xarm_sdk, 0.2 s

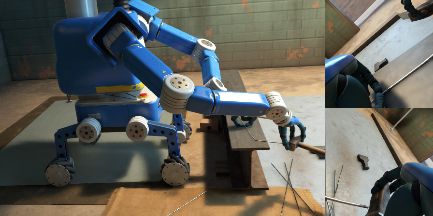R 681 -267 203, 10 6 -99, 70 70 12, 47, tips 9 20 123, 26 71 125, -3 93 126. L 542 -92 195, 13 3 -99, -97 -22 -14, 0, tips 17 -38 105, 19 -53 107, 6 -44 66. Base. Camera 379 -1467 784, -12 94 -33, 99 10 -8
right.set_servo_cartesian([681.1, -266.9, 202.8, 173.2, 1.7, 134.9])
right.set_gripper_position(418)
right.move_thumb(9.4, 19.8, 123.2)
right.move_index(26.4, 71.1, 124.6)
right.move_middle(-2.8, 92.9, 126.2)
left.set_servo_cartesian([542.3, -92.1, 194.6, -172.1, -0.2, -77.2])
left.set_gripper_position(0)
left.move_thumb(17.4, -37.9, 104.6)
left.move_index(19.1, -52.7, 107.1)
left.move_middle(6.4, -43.7, 65.7)
base.move(0.0, 0.0, 0.0)

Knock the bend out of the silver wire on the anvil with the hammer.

right.set_servo_cartesian([681.3, -266.9, 204.1, 173.0, 2.1, 134.9])
right.set_gripper_position(285)
right.move_thumb(17.9, 55.0, 111.1)
right.move_index(20.7, 51.5, 118.4)
right.move_middle(4.3, 65.7, 121.2)
left.set_servo_cartesian([541.8, -90.3, 190.8, -172.1, -0.1, -77.2])
left.move_thumb(18.7, -41.4, 103.0)
left.move_index(20.0, -48.4, 104.6)
left.move_middle(6.3, -43.7, 64.1)
base.move(0.1, -0.1, 0.0)
